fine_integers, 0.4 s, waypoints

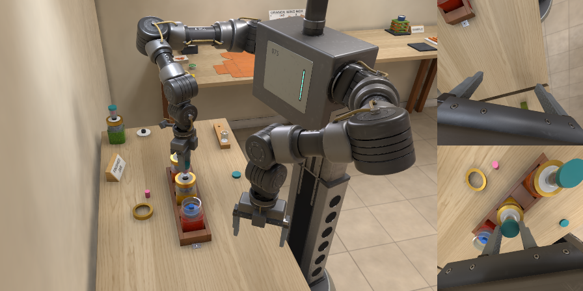R 440 -112 1048, 1 0 -100, -76 -65 -1, 36. L 428 310 1093, 0 0 -100, -68 73 0, 110. Base. Camera 858 826 1832, -42 -71 -57, -87 50 1
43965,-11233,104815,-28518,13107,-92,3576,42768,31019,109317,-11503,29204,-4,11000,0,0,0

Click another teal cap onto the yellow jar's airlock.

43950,-11272,106032,-28560,13086,-31,2579,42951,31074,109268,-11509,29223,2,11000,17,0,3
